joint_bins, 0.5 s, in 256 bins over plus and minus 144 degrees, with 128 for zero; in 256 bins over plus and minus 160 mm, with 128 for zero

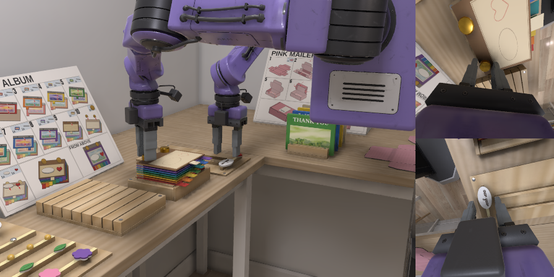R joints 113 48 38 119 -76 -62 -2, 408 -219 25, 0 0 -100, 99 -11 0, 45. L joints 93 5 66 68 -54 -82 136, 540 -15 58, 0 0 -100, -78 62 1, 33. Torso joints 811. Base. Camera -8 974 400, 35 -90 -26, -93 -37 1

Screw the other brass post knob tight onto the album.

128 128 128 128 128 128 128 122 127 128 130 128 127 126 113 48 128 128 128 128
